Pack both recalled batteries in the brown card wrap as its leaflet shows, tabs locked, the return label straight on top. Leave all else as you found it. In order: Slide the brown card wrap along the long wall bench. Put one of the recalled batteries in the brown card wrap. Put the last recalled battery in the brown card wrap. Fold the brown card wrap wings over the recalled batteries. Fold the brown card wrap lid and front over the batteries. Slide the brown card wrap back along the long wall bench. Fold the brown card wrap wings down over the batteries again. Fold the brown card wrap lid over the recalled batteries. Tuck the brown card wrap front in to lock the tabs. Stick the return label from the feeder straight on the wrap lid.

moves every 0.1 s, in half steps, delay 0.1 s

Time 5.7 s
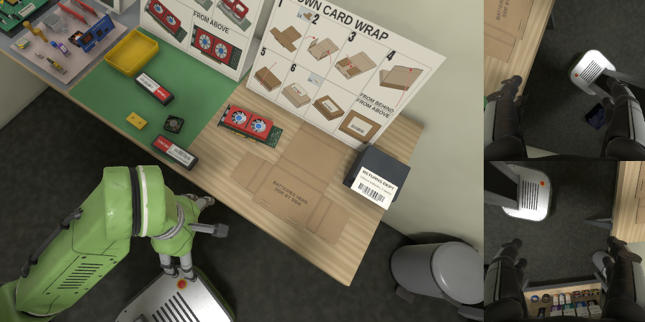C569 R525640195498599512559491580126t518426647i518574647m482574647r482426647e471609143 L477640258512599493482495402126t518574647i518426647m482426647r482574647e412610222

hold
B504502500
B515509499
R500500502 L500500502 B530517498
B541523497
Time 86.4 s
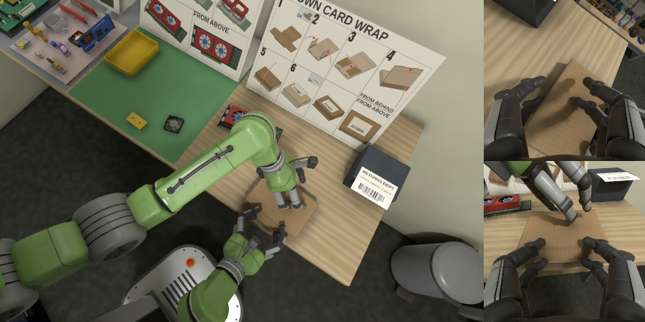C569 R517674268555549568578500437056t518464647i518536647m482535646r482464646e487639149 L536670287549584476489479403056t518536647i518464647m482458647r482524645e442625260

Lm500527495r500504502
Rm500503502 Lm500528494r500506502
R509502511 Lm500529494r500508502
R505502508r500499502 L495516492m500530494r500510503
R500500500m500504502 L497516494m500531493r500512503
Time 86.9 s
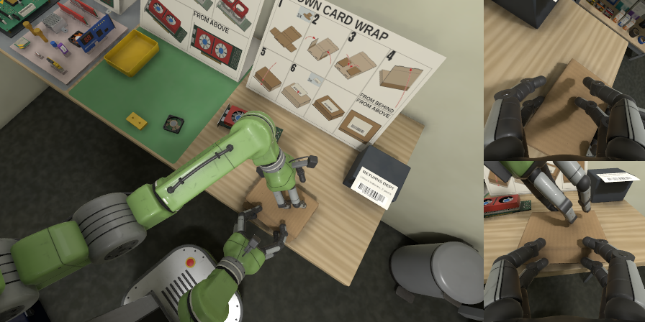C569 R517674268555549568578500437056t518464647i518536647m482535646r482465646e487639149 L536670288549584476488479403056t518536647i518464647m482459647r482526645e443625260

R495500492r500498502 L497516494r500513503
R491502487m500503501 L497516494m500529492r500513503
R493506489m500501500r500495501 L497512494491496507500r500510502
R496512496r500493501 L500506496481494510500m500520493r500508502
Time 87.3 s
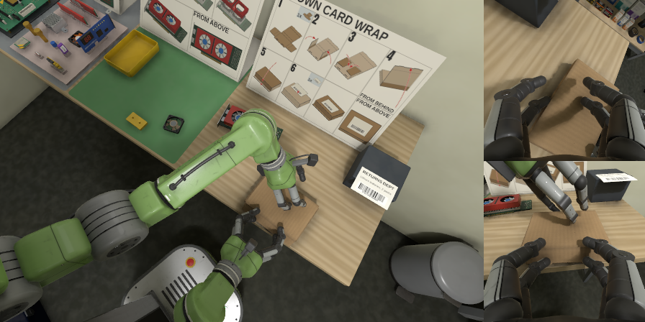C569 R516674267555549568578500437056t518464647i518536647m482539648r482468647e488638148 L537671288548584474488477403056t518536647i518464647m482471646r482537646e443624261

R502510504m500499499 L500502498485496508500m500517494r500504501
R507508509m500498499r500493501 L498500498492498503500m500514496r500498500
R509506511 Lm500513496r500494499
R512504515m500497500r500493501 Lm500511497
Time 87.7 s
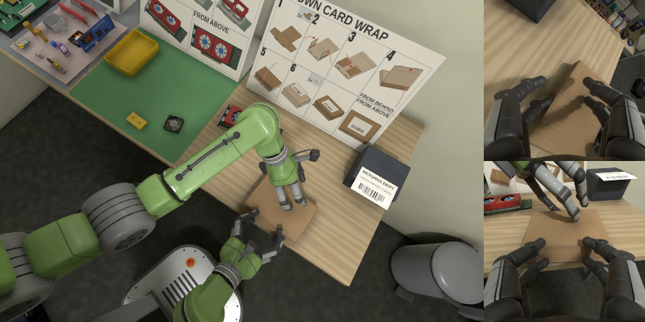C569 R516674266555548568578500437056t518464647i518536647m482538646r482466646e488638147 L537671289545583468490468406056t518536647i518464647m482472645r482541648e446623264

R514504517r500493501 Lm500511497
R514502519m500497501 L497504494498498502500m500511498
R514502519r500494502 Lr500499500
R514500519 L495506494m500514498
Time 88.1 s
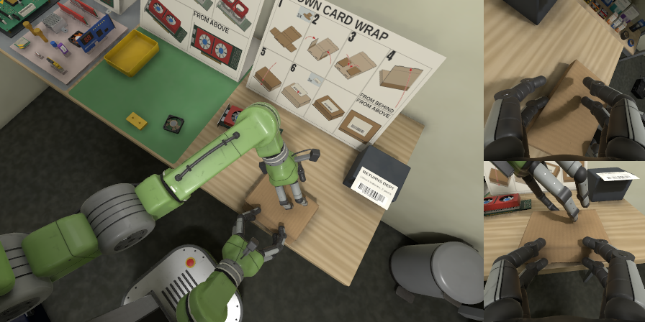C569 R517674268555549568578500437056t518464647i518536647m482536646r482464646e487639148 L537670289545583468490469405056t518536647i518464647m482465646r482537647e446623264

R514500519
R516498521
hold
Rr500496503 Lm500521497
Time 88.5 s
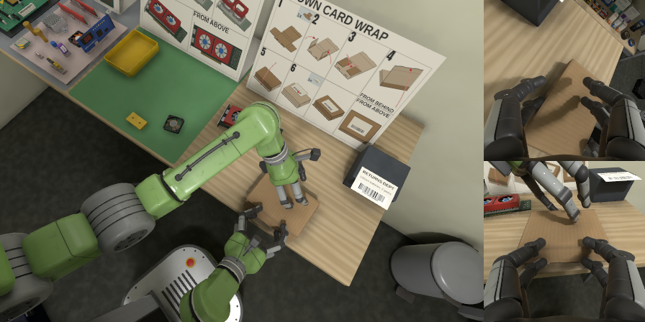C569 R518674269554549568578500438056t518464647i518536647m482535646r482462646e486639150 L537670289546583469490470405056t518536647i518464647m482459646r482536647e446622264

Rr500497503 Lm500523497
Rm500501501 Lm500524497
Rr500497503 Lm500525497
R509498513 Lm500526496
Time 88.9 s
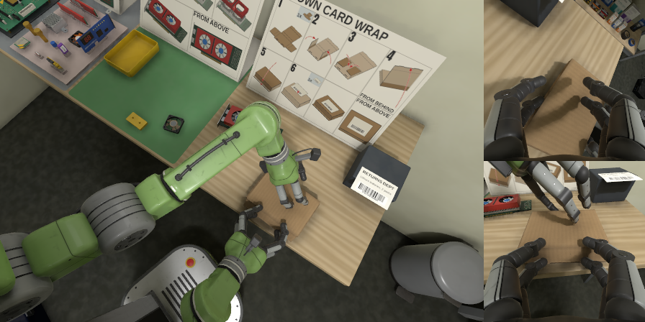C569 R518674269554549568579500438056t518464647i518536647m482535647r482463646e486639150 L537670289546583469490470405056t518536647i518464647m482459647r482536647e447622264

R509496513r500497502 Lm500527496
R509494511 Lm500528496
R505492506m500501500r500498501 Lm500528495
R502490504m500502500
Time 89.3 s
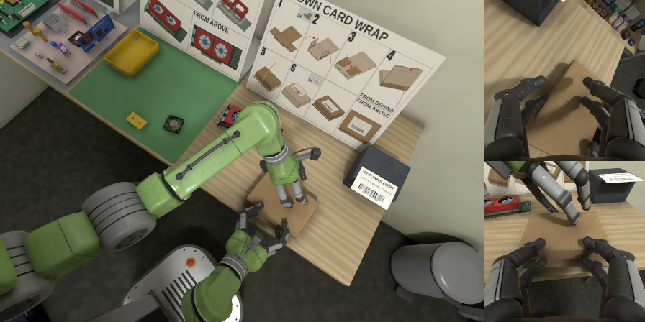C569 R519674270554549568578500438056t518464647i518536647m482535647r482463648e486639150 L537670289545583469490470405056t518536647i518464647m482464647r482536647e446622264

R502488504r500499501
hold
Rm500502500r500499500
Lm500519496
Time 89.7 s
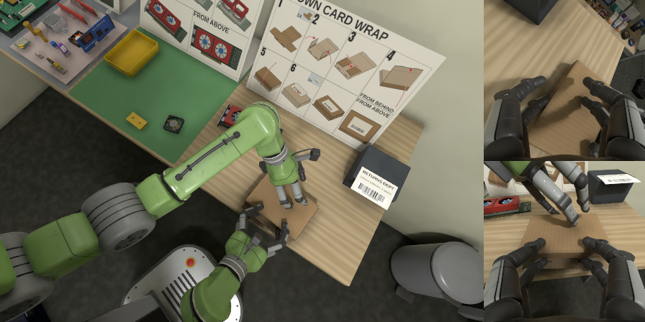C569 R518673270555549568578500437056t518464647i518536647m482536647r482463648e486639150 L537671289545583468490469405056t518536647i518464647m482468646r482536647e446623264

Lm500518496
Lm500517496
Lm500515496
R503492506500500500500
R502494504498500502500r500499500 Lm500514497
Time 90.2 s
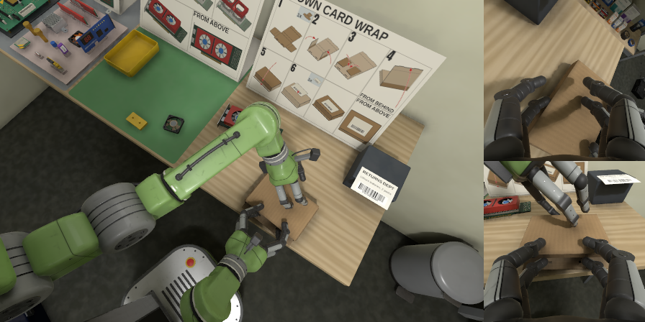C569 R519673270555549568578500437056t518464647i518536647m482536646r482464647e486639150 L537671289545583468490469405056t518536647i518464647m482469646r482536647e446622264

R500494504498502502500 Lm500513497
R500496502498502502500 Lm500512498
R500496502496500504500 Lm500511498
R500496502496500504500m500500501 Lm500509498
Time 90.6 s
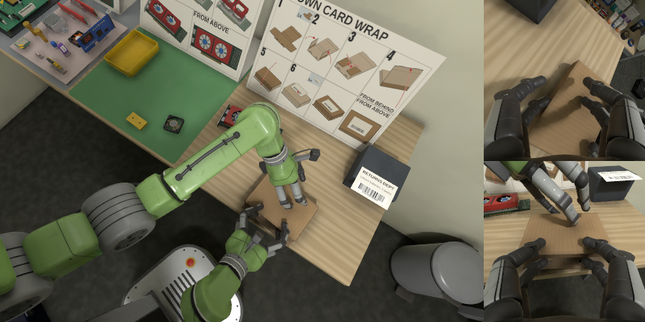C569 R518673270554552566578500437056t518464647i518536647m482537646r482464647e486639151 L537671289545583468491469405056t518536647i518464647m482469646r482536647e446623264

R498496502
Lm500508499
R500496502500500500500 Lm500507499
Rm500499500r500498500 Lm500506499
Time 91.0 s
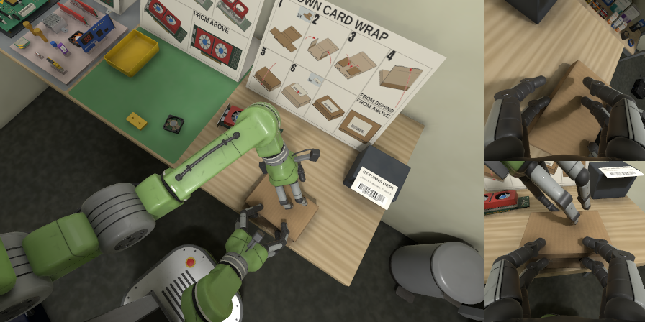C569 R518674269553555565578500437056t518464647i518536647m482537647r482464647e486638152 L537671289545583468491469405056t518536647i518464647m482469646r482536647e446623264

Lm500506499
Lm500505500
Lm500505500
Lm500504500
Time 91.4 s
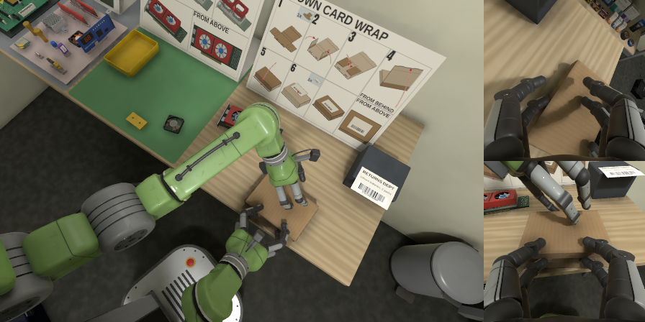C569 R518674269553555565578500437056t518464647i518536647m482536647r482464646e486638152 L537671289545583468491469405056t518536647i518464647m482467646r482536647e446623264

Rm500499500
Lm500504500
Lm500503500
R500498502500500502500
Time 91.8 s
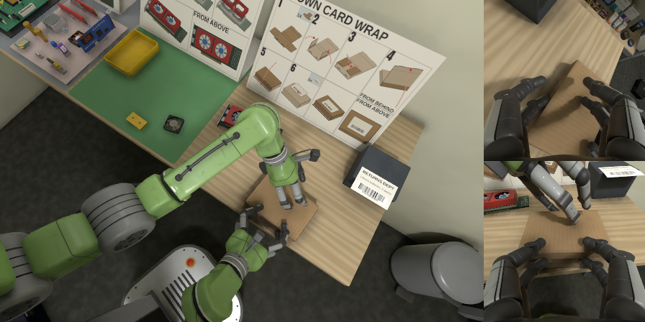C569 R518674269553555565578500437056t518464647i518536647m482536647r482464646e486638152 L537671288545583468491469405056t518536647i518464647m482466646r482536647e446622264

R500500502498500502500 Lm500503500
R500502502498500502500 Lm500503500
R498504502498500502500r500499501 Lm500503500
R498504500496500504500 Lm500502500
